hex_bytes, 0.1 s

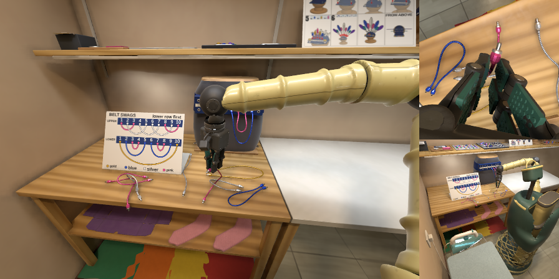R 17 326 419, 1 100 6, -73 -3 68, 11. Head -9 28. Camera 1290, 0 47 88, 100 0 0

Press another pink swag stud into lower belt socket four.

7E78296B87CC7E1A13FFF800800
